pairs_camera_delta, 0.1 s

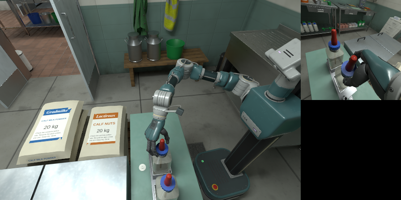R 50 215 680, 30 84 46, -70 52 -49, 64, tips 15 7 124, 24 86 125, 6 86 126, -10 40 66, -22 40 59. Camera 890, -2 -70 -71

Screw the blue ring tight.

position x=-2 y=+2 z=+0 rotation rx=-0.5 ry=-16.3 rz=-16.5 thumb thumb_x=+0 thumb_y=+0 thumb_z=+0 index index_x=+0 index_y=+0 index_z=+0 middle middle_x=+0 middle_y=-1 middle_z=+0 ring ring_x=+0 ring_y=+0 ring_z=+0 little little_x=+0 little_y=+0 little_z=+0
